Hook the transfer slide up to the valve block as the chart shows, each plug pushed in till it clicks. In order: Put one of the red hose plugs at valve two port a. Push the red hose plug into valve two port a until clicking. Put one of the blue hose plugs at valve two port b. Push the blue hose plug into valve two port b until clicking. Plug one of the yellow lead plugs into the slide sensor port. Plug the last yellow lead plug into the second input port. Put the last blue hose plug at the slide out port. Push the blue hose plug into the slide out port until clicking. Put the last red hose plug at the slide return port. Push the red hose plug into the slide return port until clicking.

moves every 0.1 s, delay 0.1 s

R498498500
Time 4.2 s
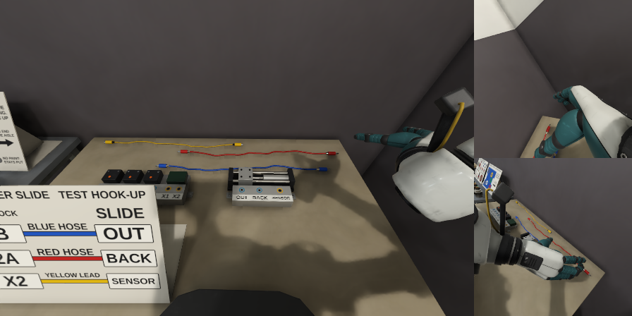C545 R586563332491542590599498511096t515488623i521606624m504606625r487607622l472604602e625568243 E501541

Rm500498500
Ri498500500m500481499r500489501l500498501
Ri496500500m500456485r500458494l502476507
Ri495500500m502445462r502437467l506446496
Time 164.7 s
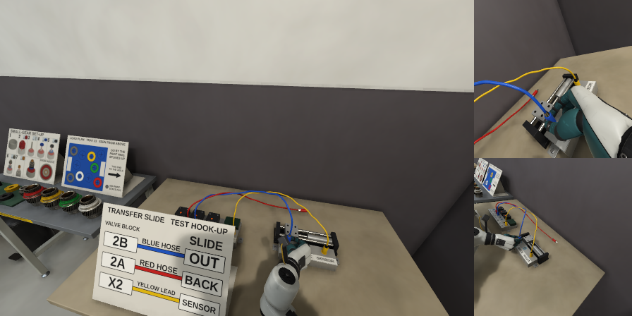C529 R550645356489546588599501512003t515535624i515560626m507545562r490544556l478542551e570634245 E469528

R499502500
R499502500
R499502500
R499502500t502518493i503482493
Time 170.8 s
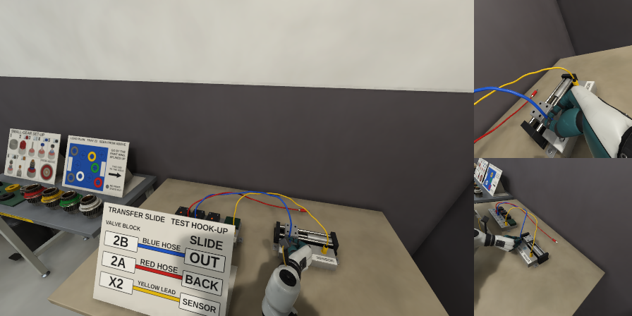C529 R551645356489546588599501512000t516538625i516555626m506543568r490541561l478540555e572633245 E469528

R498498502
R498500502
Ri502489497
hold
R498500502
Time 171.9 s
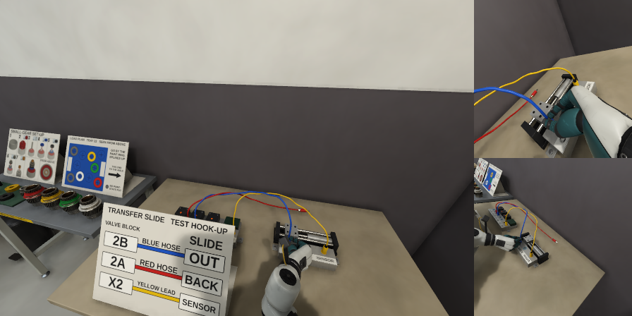C529 R551645356489546588599501512000t516536624i516556626m506543572r490541564l479540557e571633245 E469528

R498500501t499492500i499509499r500500502l500500502
hold
Rt500499500i499502500r500500501
Rl500499501
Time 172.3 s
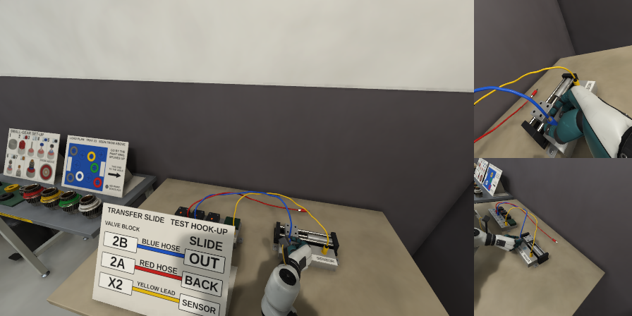C529 R551645356489546588599501512010t515529625i515565625m506543574r490540566l478540559e571634245 E469528

R499499499
R499498497
R500497492
R500495486
R501493480
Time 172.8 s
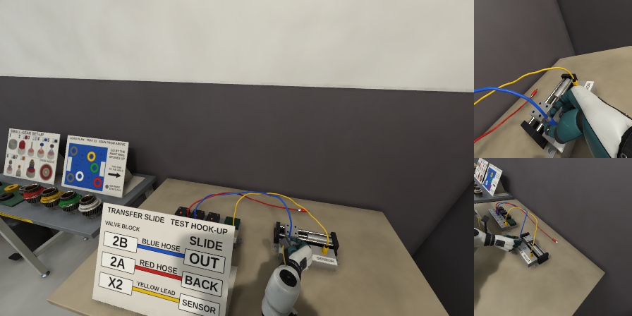C529 R551645354489546588599501512010t515529625i515564625m506543574r490540566l478539560e572633242 E469528

R502491475
R503491474
R502493477
R501495484
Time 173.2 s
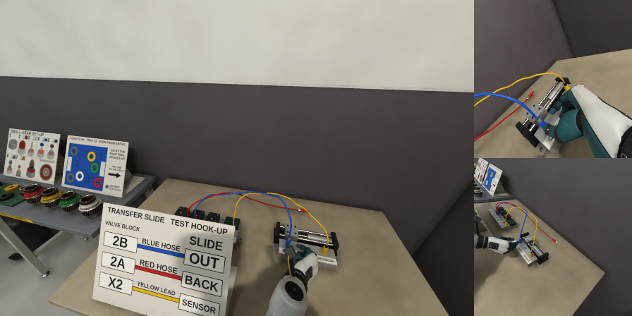C529 R552642345489546588599501512010t515529625i515564625m506543574r490540566l478539560e574630233 E469528

hold
hold
hold
hold
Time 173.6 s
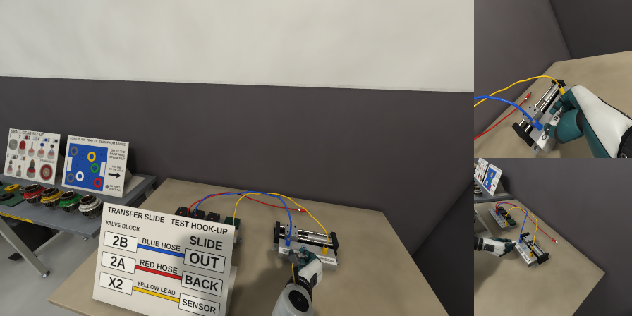C529 R553641342489546588599501512010t515529625i515564625m506543574r490540566l478539560e574629232 E469528

R498483500499500498500t500495500i500504500
R499467500499500495500
R498454504497499490500
R498453509495499485500
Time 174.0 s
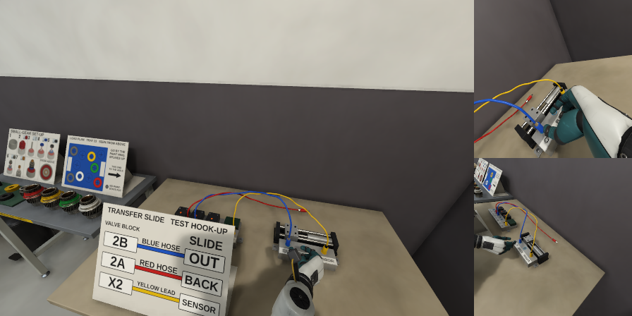C529 R553634342491547588599497512015t515525625i515568625m506543574r490540566l478539560e575630235 E469528

R497457514493498483500
R498464516491498482500
R498471516490497482500
R498475516489497482500
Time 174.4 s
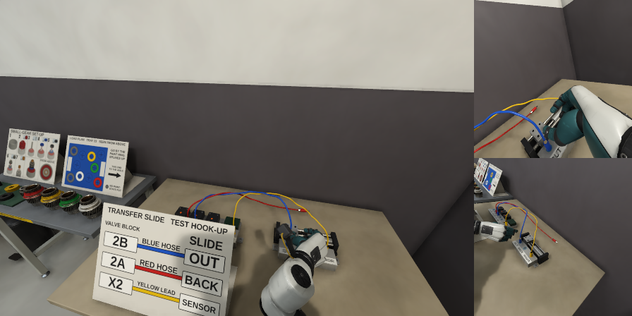C529 R553619347500557582596476516016t515524625i515568625m506543574r490540566l478539560e573633251 E469528

R498478518488496483500
R499480519487496483500
R499483520487496484500
R500485520487495485500
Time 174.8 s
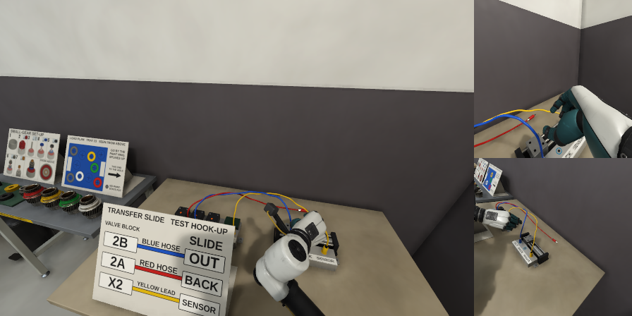C529 R554612353509568573588461525016t515524625i515568625m506543574r490540566l478539560e572633263 E469528

R500486521487494486500
R501487521486493486500
R502488522486493486500
R503488522486493486500
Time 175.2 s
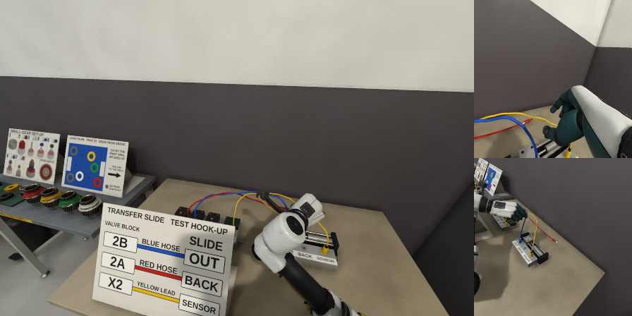C529 R555607361519579559576450542016t515524625i515568625m506543574r490540566l478539560e574628280 E469528

R504489523486493487500
R505489523485492488500
R507490522485492488500
R509490522485492488500
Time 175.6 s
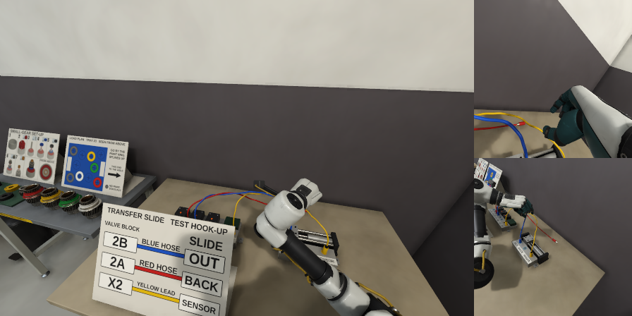C529 R558603370528585545561448560016t515524625i515568625m506543574r490540566l478539560e578620291 E469528

R510490522485492489500
R512489522485492490500
R514490522484492490500
R516491522484492490500
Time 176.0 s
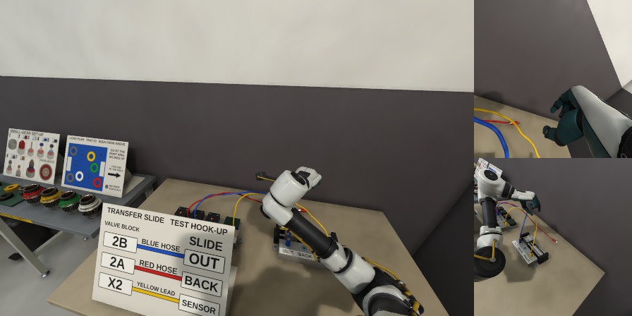C529 R563600378537588530547455576016t515524625i515568625m506543574r490540566l478539560e583609299 E469528

R518492523484491491500
R519493523484491492500
R520495524484490493500
R521499525485489493500
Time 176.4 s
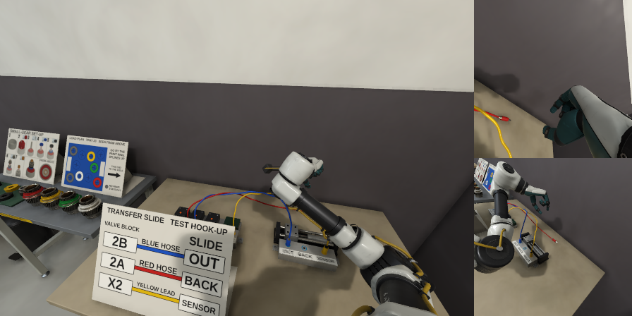C529 R570598386545588516534467588016t515524625i515568625m506543574r490540566l478539560e587602303 E469528

R522505527486487494500
R521513529487485494500
R518523531488484494500
R514534532490484494500
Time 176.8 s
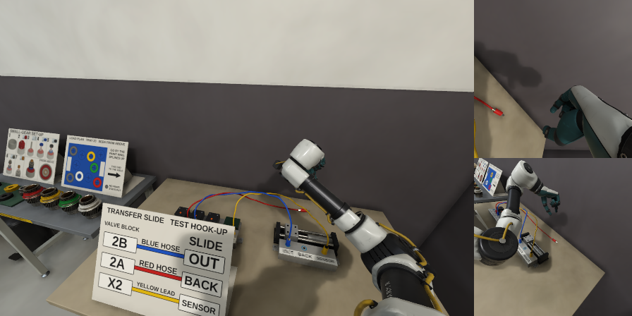C529 R580601397551586505514486598016t515524625i515568625m506543574r490540566l478539560e586597307 E469528

R509545529492486494500
R506552524494488494500
R502556517496492495500
R500557510498496496500
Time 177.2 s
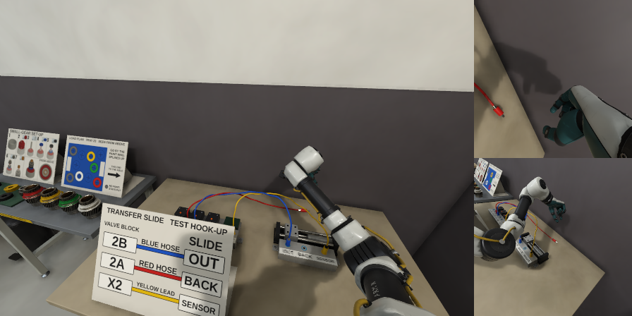C529 R585619408556583504495498600016t515524625i515568625m506543574r490540566l478539560e576606308 E469528

R498556503499501498500
R498553499500503499500
R497544497500504499500
R497535496500504499500
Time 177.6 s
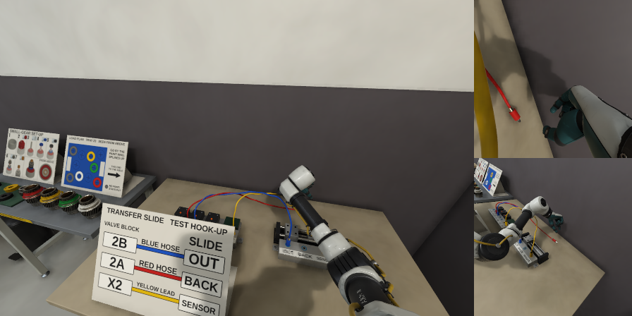C529 R585641410558581502496500600016t515524625i515568625m506543574r490540566l478539560e569614306 E469528

R497518497
R499507498
R500499498
hold
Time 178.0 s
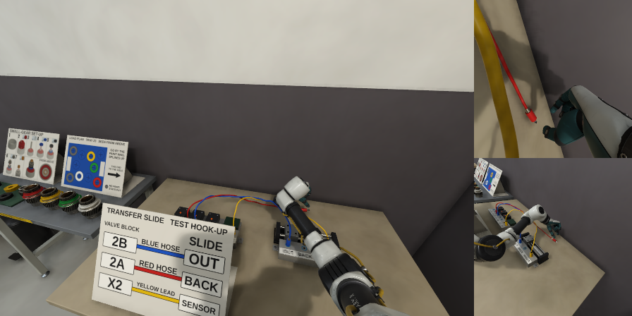C529 R584648409559581500499500600016t515524625i515568625m506543574r490540566l478539560e566615306 E469528

hold
hold
hold
hold
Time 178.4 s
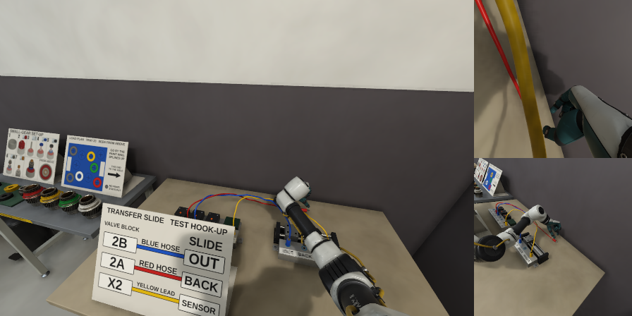C529 R584648409559581500499500600016t515524625i515568625m506543574r490540566l478539560e566615306 E469528

hold
hold
R499499499
R497505500500502500500
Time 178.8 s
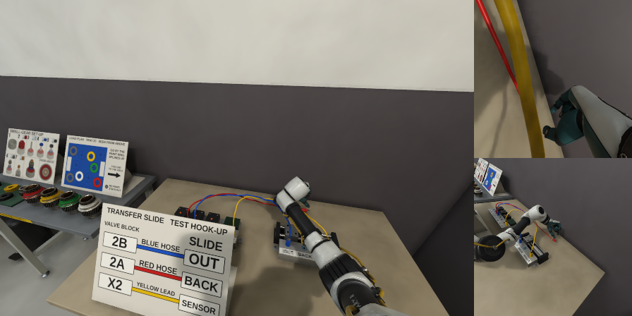C529 R584648409559581500499500600016t515524625i515568625m506543574r490540566l478539560e566615306 E469528

R495512500500505500500
R493516500501506500500
R494515500501506500500
R496510499
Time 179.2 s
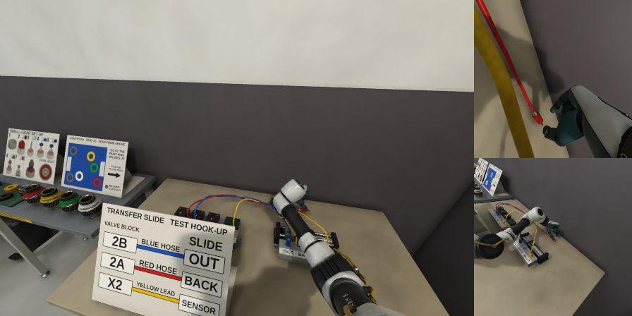C529 R582654409559581497506500600016t515524625i515568625m506543574r490540566l478539560e560617307 E469528

hold
hold
hold
hold
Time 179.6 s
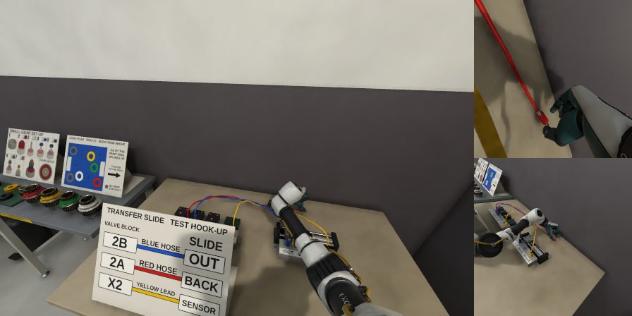C529 R582655409559581496507500600016t515524625i515568625m506543574r490540566l478539560e559617307 E469528

hold
R500497498
R501497497
hold
